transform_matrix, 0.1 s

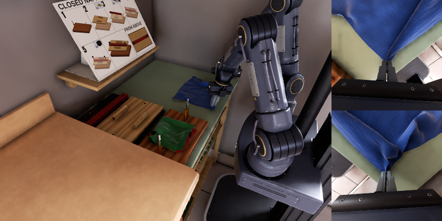R 336 -347 38, 16 -6 -99, 76 -63 16, 2. L 341 -113 38, 16 0 -99, -77 -63 -12, 2. Base. Camera 161 797 680, 35 -71 -61, -89 -45 1
right matrix: 0.627 0.763 0.156 0.336 0.777 -0.626 -0.060 -0.347 0.052 0.159 -0.986 0.038; gripper: 0.002
left matrix: 0.622 -0.767 0.159 0.341 -0.777 -0.630 0.002 -0.113 0.099 -0.124 -0.987 0.038; gripper: 0.002
base: 0.000 0.000 0.000

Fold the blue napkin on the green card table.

right matrix: 0.632 0.765 0.121 0.327 0.774 -0.630 -0.058 -0.347 0.031 0.130 -0.991 0.026; gripper: 0.000
left matrix: 0.631 -0.766 0.123 0.332 -0.772 -0.636 0.002 -0.113 0.077 -0.096 -0.992 0.027; gripper: 0.005
